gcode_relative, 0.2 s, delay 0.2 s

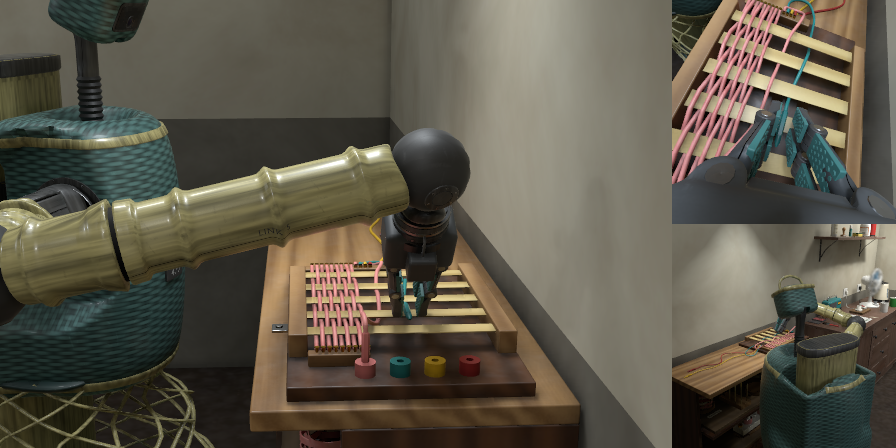R 717 -344 73, -20 56 -81, 94 34 1, 18. Base. Camera 925 -1334 432, -28 92 -26, 96 29 0

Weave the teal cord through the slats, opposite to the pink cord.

G91 G1 X-6.1 Y16.5 Z7.0 A-7.1 B-2.7 C0.1 S17.8
